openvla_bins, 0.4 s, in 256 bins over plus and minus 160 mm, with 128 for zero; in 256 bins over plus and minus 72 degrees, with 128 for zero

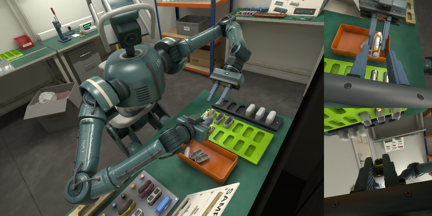R 170 46 699, 69 -25 68, -72 -36 59, 17. L 199 -27 693, -49 87 -8, -72 -35 60, 31. Base. Camera 643, -15 -76 -63

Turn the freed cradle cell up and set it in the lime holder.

128 128 128 128 128 128 1 125 136 130 127 127 129 65 128 128 128
